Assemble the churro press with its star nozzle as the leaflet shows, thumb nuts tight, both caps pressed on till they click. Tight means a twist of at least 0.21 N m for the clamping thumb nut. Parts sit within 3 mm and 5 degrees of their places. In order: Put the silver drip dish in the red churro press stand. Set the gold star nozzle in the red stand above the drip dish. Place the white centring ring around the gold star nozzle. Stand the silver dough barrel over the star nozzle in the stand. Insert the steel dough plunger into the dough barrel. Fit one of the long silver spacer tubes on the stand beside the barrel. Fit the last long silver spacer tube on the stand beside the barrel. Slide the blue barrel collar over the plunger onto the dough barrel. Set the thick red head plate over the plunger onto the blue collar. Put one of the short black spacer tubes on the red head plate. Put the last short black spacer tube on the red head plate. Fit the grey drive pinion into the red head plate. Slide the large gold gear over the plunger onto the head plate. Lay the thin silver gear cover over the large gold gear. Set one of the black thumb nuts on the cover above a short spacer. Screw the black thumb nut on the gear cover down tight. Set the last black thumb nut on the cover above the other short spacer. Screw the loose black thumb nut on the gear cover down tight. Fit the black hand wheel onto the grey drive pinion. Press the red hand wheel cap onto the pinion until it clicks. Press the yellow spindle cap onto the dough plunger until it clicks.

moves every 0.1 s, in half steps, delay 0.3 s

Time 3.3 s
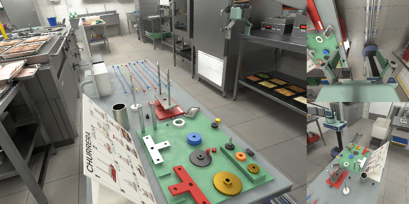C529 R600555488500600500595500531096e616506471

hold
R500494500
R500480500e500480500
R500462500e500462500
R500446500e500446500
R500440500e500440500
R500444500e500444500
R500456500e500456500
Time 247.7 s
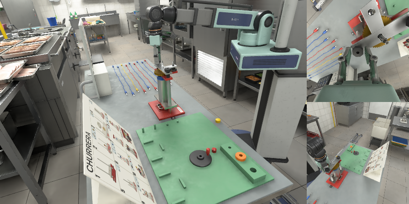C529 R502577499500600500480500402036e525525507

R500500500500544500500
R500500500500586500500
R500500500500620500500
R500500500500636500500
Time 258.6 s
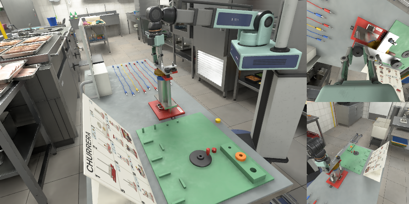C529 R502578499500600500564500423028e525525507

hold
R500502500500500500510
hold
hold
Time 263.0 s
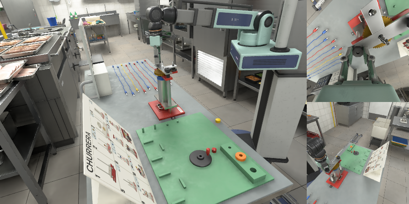C529 R502578499500600500480500402029e525525507

R500500500500620500500
R500500500500636500500
R500500500500640500500
R500500500500642500500
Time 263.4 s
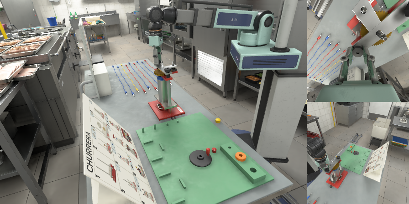C529 R502578499500600500455500410028e525525507

R500500500500642500500
R500500500500644500500
R500500500500644500500
R500500500500644500500
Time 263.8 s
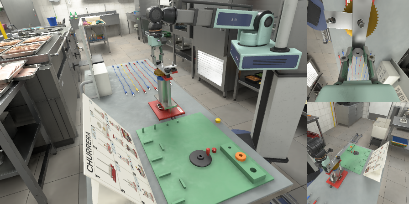C529 R502578499500600500406500466028e525525507

R500500500500644500500
R500500500500642500500
R500500500500642500500
R500500500500642500500
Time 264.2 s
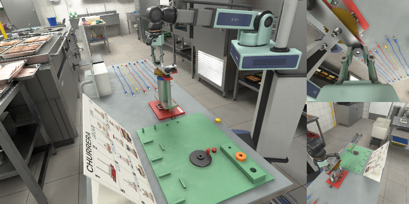C529 R502578499500600500410500543028e525525506

R500500500500644500500
R500500500500644500500
R500500500500644500500
R500500500500644500500
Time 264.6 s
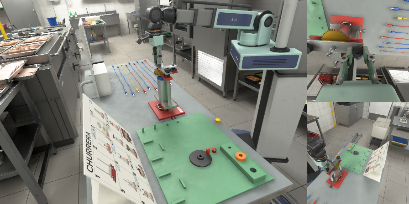C529 R501578499500600500466500594028e525525506

R500502500500644500500
R500502500500644500500
R502502499500642500500
R500502500500642500500
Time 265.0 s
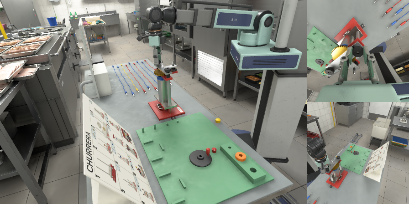C529 R501578499500600500543500590028e525525507

R500502500500642500500
R500502500500644500500
R500502500500644500500
R500502500500644500500
